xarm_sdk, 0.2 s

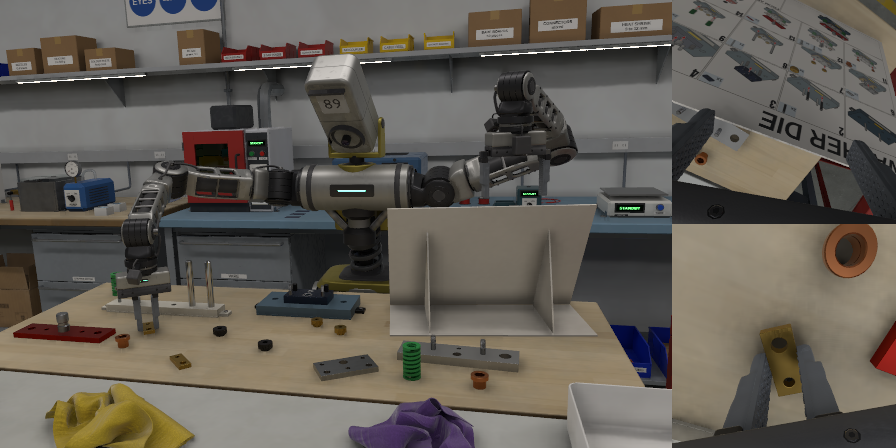R 490 -388 18, 0 0 -100, 58 -81 0, 23. L 336 395 294, 0 0 -100, -33 95 0, 110. Base. Camera 1572 344 467, -95 -25 -19, -25 97 -4
right.set_servo_cartesian([489.8, -388.2, 17.6, -179.9, 0.1, 35.5])
right.set_gripper_position(178)
left.set_servo_cartesian([335.6, 395.3, 293.7, 179.8, 0.2, -160.9])
left.set_gripper_position(850)
base.move(0.0, 0.0, 0.0)

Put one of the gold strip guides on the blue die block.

right.set_servo_cartesian([489.3, -386.9, 44.6, -179.9, 0.1, 36.0])
right.set_gripper_position(0)
left.set_servo_cartesian([335.4, 395.4, 293.8, 179.8, 0.2, -160.9])
